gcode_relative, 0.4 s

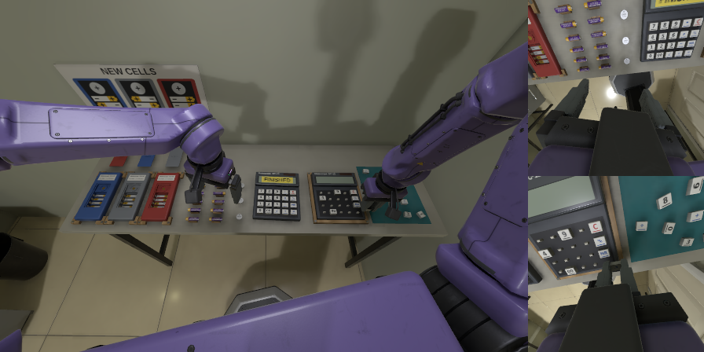R 334 -389 64, 0 -1 -100, -25 -97 1, 19. L 408 44 182, 0 0 -100, -50 -87 0, 94. Base. Camera 120 -14 650, 55 -12 -83, -21 -98 0

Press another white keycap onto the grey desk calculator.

T1 G91 G1 X0.1 Y9.4 Z-9.1 A0.4 B-0.2 C0.4 S0.1
